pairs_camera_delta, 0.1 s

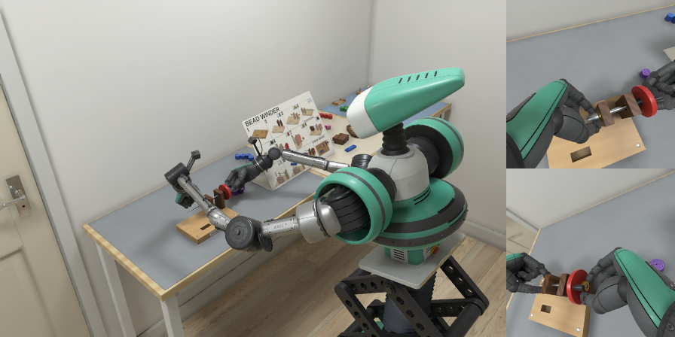R -92 79 1686, -51 76 -40, -63 -1 78, 10, tips 14 29 124, 16 63 125, 7 44 67, -10 41 59, -22 41 54. L -180 124 1613, 62 61 50, 63 0 -78, 3, tips 16 -33 124, 16 -58 126, 7 -45 63, -10 -43 55, -22 -42 51. Base. Camera 1773, -6 -87 -50

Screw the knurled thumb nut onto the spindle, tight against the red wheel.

R: position x=+0 y=+0 z=+0 rotation rx=+0.1 ry=-0.1 rz=+0.1 grip=+2 thumb thumb_x=+0 thumb_y=-1 thumb_z=+0 index index_x=+0 index_y=+2 index_z=+0 middle middle_x=+0 middle_y=+1 middle_z=+2 ring ring_x=+0 ring_y=+0 ring_z=+3 little little_x=+0 little_y=+0 little_z=+2 | L: position x=+0 y=+0 z=+0 grip=-3 thumb thumb_x=+2 thumb_y=-15 thumb_z=-5 index index_x=+2 index_y=+14 index_z=-5 middle middle_x=+0 middle_y=+0 middle_z=+0 ring ring_x=+0 ring_y=+0 ring_z=+0 little little_x=+0 little_y=+0 little_z=+0 | base forward=+0 left=+0 turn_left=+0.0
